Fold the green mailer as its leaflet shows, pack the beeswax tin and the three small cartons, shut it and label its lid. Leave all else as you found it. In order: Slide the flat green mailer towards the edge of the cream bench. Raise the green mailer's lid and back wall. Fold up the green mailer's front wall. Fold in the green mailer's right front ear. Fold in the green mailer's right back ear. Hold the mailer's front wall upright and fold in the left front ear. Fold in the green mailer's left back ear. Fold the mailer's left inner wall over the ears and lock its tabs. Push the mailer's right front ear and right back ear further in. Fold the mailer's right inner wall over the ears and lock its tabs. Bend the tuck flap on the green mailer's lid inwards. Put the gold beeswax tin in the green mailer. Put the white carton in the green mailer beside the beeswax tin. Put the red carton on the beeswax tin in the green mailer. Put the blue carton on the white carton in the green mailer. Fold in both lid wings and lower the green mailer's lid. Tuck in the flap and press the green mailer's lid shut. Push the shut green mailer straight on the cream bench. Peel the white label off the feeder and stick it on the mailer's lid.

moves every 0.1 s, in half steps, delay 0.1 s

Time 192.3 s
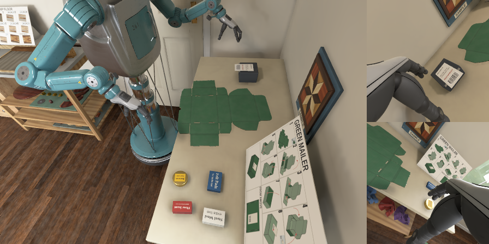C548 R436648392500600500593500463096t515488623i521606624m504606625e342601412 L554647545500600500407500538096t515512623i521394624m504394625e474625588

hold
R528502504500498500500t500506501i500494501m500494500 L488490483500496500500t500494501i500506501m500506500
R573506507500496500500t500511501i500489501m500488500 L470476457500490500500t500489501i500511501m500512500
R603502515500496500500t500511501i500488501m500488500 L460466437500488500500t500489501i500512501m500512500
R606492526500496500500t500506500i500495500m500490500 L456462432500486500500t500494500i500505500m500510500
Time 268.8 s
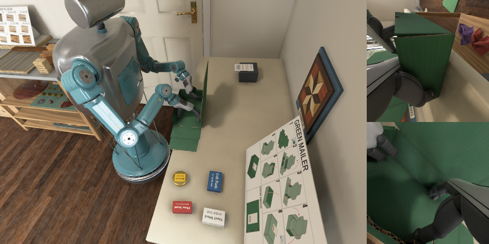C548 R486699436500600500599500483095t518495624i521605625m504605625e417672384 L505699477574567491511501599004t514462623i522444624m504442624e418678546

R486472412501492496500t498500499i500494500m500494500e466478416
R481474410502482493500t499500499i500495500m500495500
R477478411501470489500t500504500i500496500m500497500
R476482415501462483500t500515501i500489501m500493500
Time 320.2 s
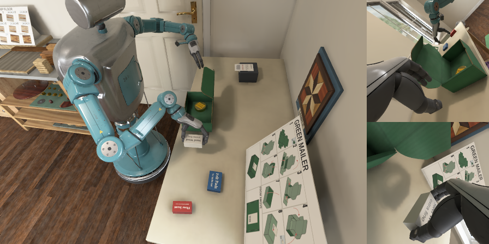C548 R493677386497594466600500491075t515502625i521591626m504592625e422648354 L506661502527591468482537591046t515484625i521422625m504422626e441634589

R503502579501438502500
R506502567500436500500t500526499i500482500
R505500565502434499500
R507500563502434499500
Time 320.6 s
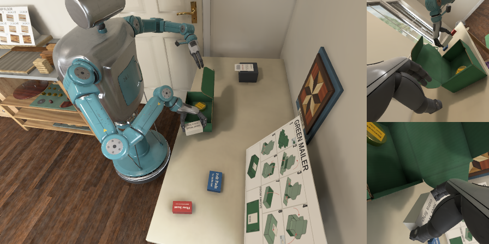C548 R494678403511594467594501535075t515502625i521591626m504592625e423646353 L506661502527591468482537591046t515484625i521422625m504422626e441634589

R509502562502434499500
R509502562502434499500
R509500562500434500500
R509500562500434500500
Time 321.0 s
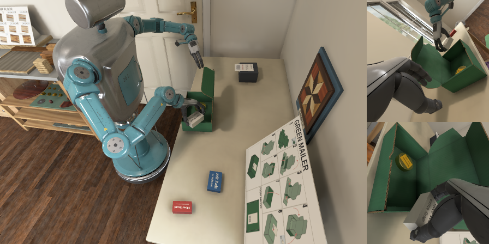C548 R496678417525594476567501574075t514502625i521591626m504592625e426644354 L506661502527591468482537591046t515484625i521422625m504422626e441634589

R509502562502434501500
R508502560502434501500
R509500556502438499500
R507498536502460499500
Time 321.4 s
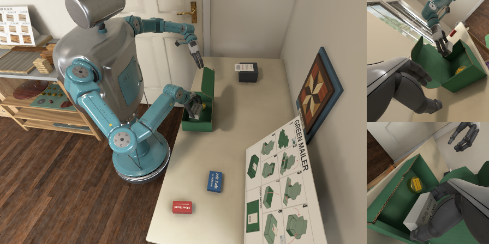C548 R498678431533594491524501597075t514502625i521591626m504592625e434641358 L506661502527591468482537591046t515484625i521422625m504422626e441634589

hold
hold
hold
hold
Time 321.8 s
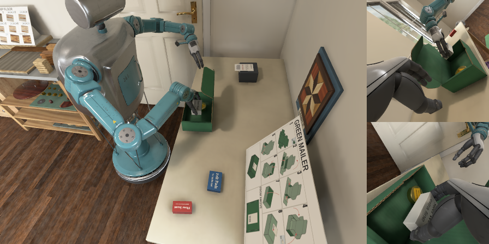C548 R499678434534594496513500599075t514502625i521591626m504592625e435641359 L506661502527591468482537591046t515484625i521422625m504422626e441634589

hold
R506534498
R512566498
R510582499498498501500
R504576499
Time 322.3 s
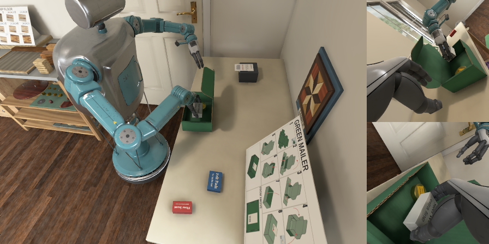C548 R500687434533594496513500599075t514502625i521591626m504592625e434645361 L506661502527591468482537591046t515484625i521422625m504422626e441634589

R500562500499500498500
R498546501t501519500i500487500m501493500
R498524501t500506500i500496500m500498500
R500508500t500499500i500501500m500501500
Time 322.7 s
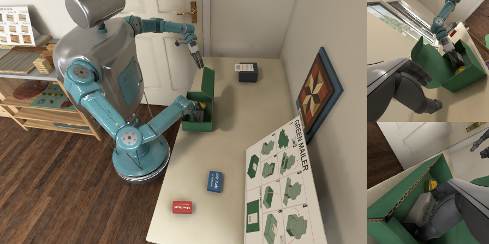C548 R500699434534594495512500599075t514502625i521591626m504592625e432649363 L506661502527591468482537591046t515484625i521422625m504422626e441634589

Rt500499500
Rt500499500i500502500m500502500
Rt500499500i500502500m500503500
Rt500495500i500506500m500507500
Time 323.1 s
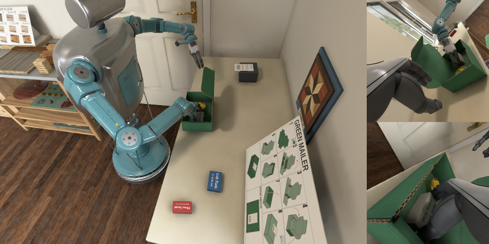C548 R500700434534594495512500599080t514499624i521594626m504594625e432649363 L506661502527591468482537591046t515484625i521422625m504422626e441634589

Rt501493500m500507500
Ri500505500
Ri500503500
R500492500
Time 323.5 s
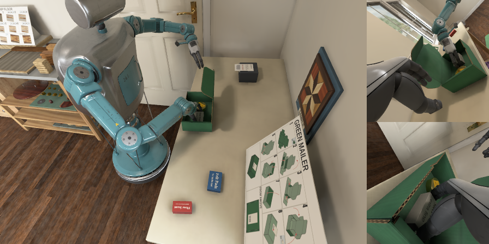C548 R500700434534594495512500599094t515492624i521601626m504601625e432649363 L506661502527591468482537591046t515484625i521422625m504422626e441634589

R500458500e511478488
R498420501
R488402502
R475408495500502500500m500501500
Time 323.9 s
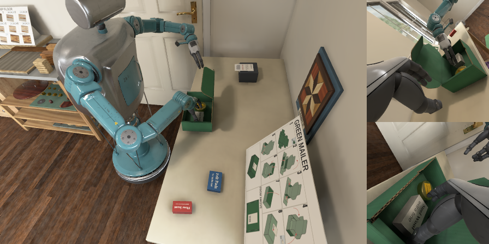C548 R499686434534594495512500599094t515492624i521601626m504601625e434643360 L506661502527591468482537591046t515484625i521422625m504422626e441634589

R475444458500516500500
R483482415500532500500
R484502394501540502500
R486504391500540500500
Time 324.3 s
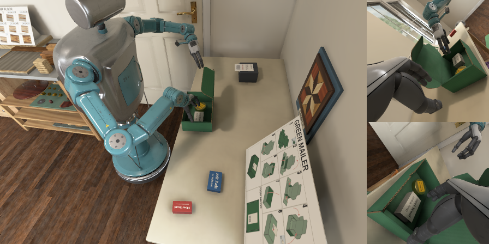C548 R495679419533594489531500595094t515492624i521601626m504602625e425639350 L506661502527591468482537591046t515484625i521422625m504422626e441634589

R486504391498540501500
R484504392498540501500
R486504391498540499500
R486504391498540499500
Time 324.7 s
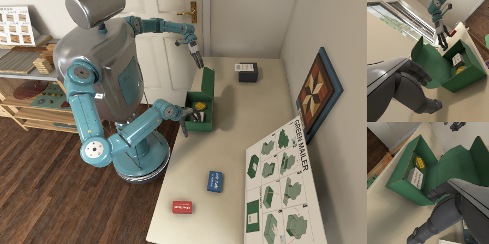C548 R491679395528594479558501582094t515492624i521601626m504602625e410635340 L506661502527591468482537591046t515484625i521422625m504422626e441634589

R486504393500542500500
R486504393500542500500
R486504391498540499500
R486504391498540499500
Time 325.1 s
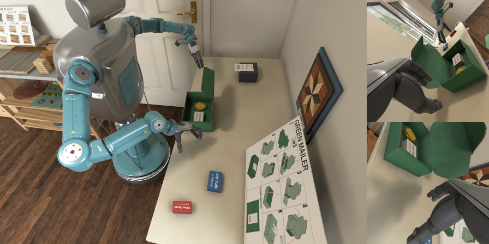C548 R488680372521593471580501561094t515492624i521601626m504602625e397629335 L506661502527591468482537591046t515484625i521422625m504422626e441634589

R488502391498540501500
R487502389498540501500
R488502391499540498500
R486504391499542498500
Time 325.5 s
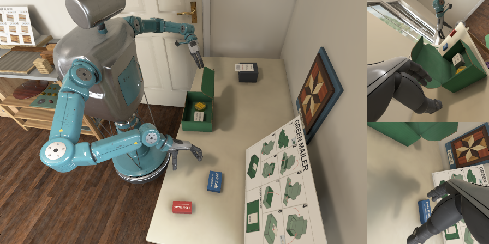C548 R485681349512593466594501535094t515492624i521601626m504602625e389623333 L506661502527591468482537591046t515484625i521422625m504422626e441634589

R486504391498542501500
R486504391498540501500e491480497
R487502389498540499500
R487502397498538499500
